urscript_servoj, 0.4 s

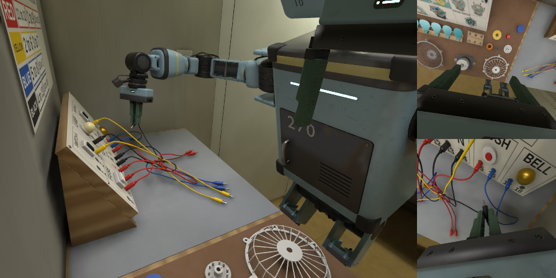R joints 96 79 -74 95 93 -84 -26, 464 -492 149, 13 13 -98, 67 -74 -1, 10. L joints 148 47 -98 109 122 -101 63, 398 220 369, 0 0 -100, 0 -100 0, 110. Torso joints 462. Base. Camera 621 319 441, -47 -79 -41, -87 48 7
servoj([1.6838, 1.3818, -1.2938, 1.6651, 1.6203, -1.4688, -0.4559]) # right
rq_move(231) # right
servoj([2.5906, 0.8176, -1.7103, 1.8956, 2.1287, -1.7632, 1.1015]) # left
rq_move(0) # left
set_torso([0.462])
set_base([0.000, 0.000, 0.0000])

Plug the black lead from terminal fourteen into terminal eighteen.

servoj([1.6658, 1.2449, -1.2991, 1.3815, 1.4953, -1.4497, -0.0587]) # right
rq_move(254) # right
servoj([2.5916, 0.8174, -1.7096, 1.8948, 2.1294, -1.7638, 1.1013]) # left
set_base([0.000, 0.000, -0.0001])
